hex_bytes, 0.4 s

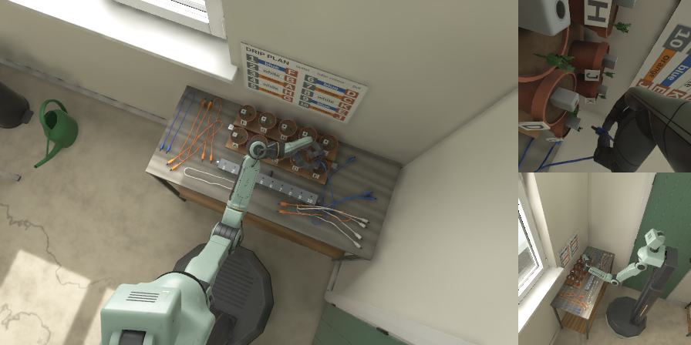R 228 1373 385, 75 35 -56, 62 -9 78, 0, tips 23 41 129, 24 67 131, 8 54 75, -13 52 67. Base. Camera 1519, 0 97 24, 100 0 0

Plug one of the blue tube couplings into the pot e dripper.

5FF8377DF7ED9D57B7FFF800800800800800800800800800800800800800800800
